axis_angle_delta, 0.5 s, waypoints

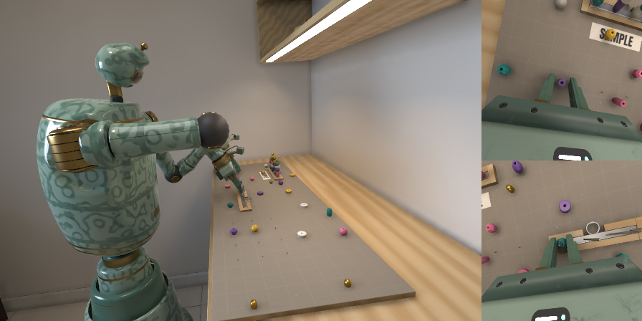R 464 86 38, 48 3 -88, 5 -100 0, 19. L 462 393 32, 48 2 -88, 4 -100 0, 28. Base. Camera 443 -843 391, 3 97 -25, 100 -5 -8

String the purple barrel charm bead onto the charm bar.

right position: -0.1 0.0 -0.1; rotation: -1.00 -0.06 0.06 0.5; gripper: 3.4
left position: 0.0 0.0 -0.2; rotation: 0.36 -0.89 0.27 0.1; gripper: 1.0
base: 0.0 0.0 0.0
